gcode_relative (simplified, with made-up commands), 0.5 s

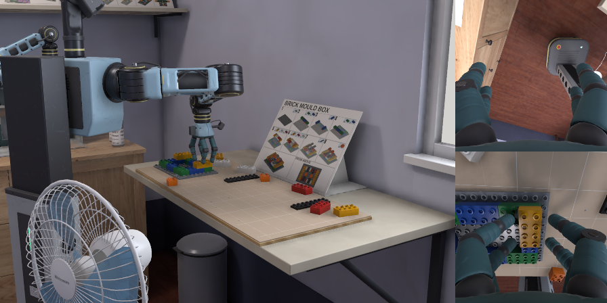R 443 -201 71, -1 -2 -100, -39 -92 2, 42, tips 19 -28 131, 19 30 131, -19 28 131, -19 -29 131. L 286 420 298, 0 0 -100, 0 -100 0, 112, tips 19 66 131, 19 -66 131, -19 -66 131, -19 66 131. Base. Camera -1062 -1314 510, 81 54 -22, 55 -83 -1

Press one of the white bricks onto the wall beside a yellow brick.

T1 G91 G1 X35.3 Y-75.2 Z8.3 A0.5 B-0.4 C-34.4 S52.7
T1 M100 (index) 0.0 -1.1 0.0
T1 M100 (middle) 0.0 -1.0 0.0
T1 M100 (ring) 0.0 2.3 0.0
T2 G91 G1 X-0.1 Y-0.4 Z0.2
